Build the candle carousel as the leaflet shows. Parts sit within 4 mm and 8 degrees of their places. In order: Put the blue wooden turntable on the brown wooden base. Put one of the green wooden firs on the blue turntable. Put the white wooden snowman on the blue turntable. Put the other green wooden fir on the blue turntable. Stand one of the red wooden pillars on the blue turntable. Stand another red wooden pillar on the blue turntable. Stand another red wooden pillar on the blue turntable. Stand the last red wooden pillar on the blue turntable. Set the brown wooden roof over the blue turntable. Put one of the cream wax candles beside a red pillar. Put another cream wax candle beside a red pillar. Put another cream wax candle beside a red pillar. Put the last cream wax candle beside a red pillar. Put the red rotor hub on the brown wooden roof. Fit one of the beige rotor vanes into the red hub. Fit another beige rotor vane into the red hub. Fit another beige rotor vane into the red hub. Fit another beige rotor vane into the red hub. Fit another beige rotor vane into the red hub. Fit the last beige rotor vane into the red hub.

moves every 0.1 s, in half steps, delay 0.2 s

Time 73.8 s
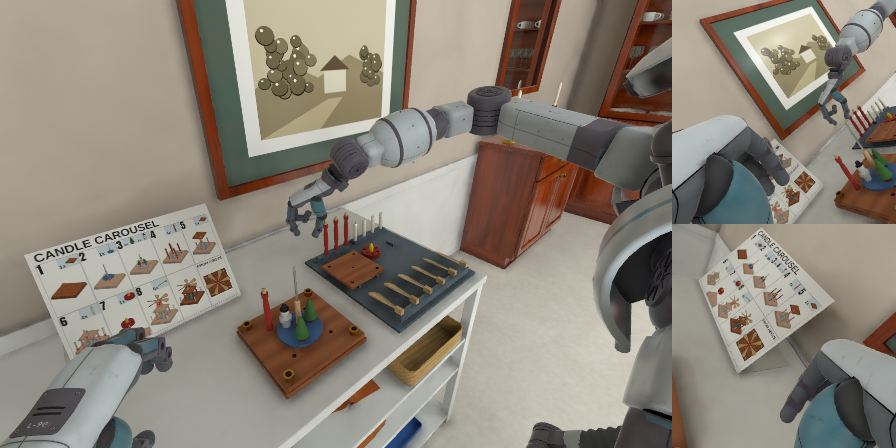C528 R477616461495600501402495518019t521531653i523585655m509555593e610540494 L440592312495586551508551415062t522483653i530401654m506401654e527625239

R540496600e558502523
R536500589e553506520
R530504577500500500500e539508514
R521510556e526506509
R512516531e514508505
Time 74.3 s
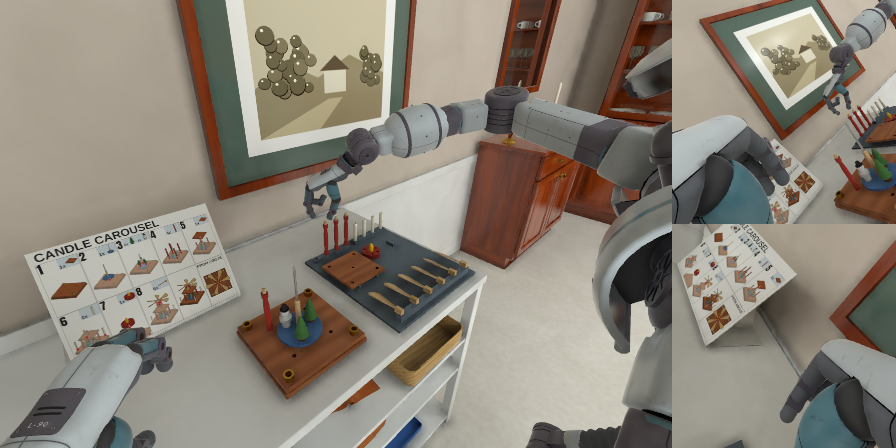C528 R488615486495600501402495518019t521531653i523585655m509555593e626541501 L440592312495586551508551415062t522483653i530401654m506401654e527625239

R506518512
R499506504
hold
hold
hold
